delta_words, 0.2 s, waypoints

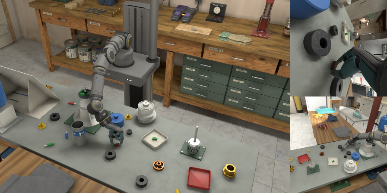R -126 997 940, 0 87 -50, 100 0 0, 13, tips 13 21 104, 13 56 105, 5 38 52. Base. Camera 1014, 1 60 80, 100 -2 0

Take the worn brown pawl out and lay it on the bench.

R right 3 up 16 away 1 tipaway 0 open 2t500498500i500502500m500500500
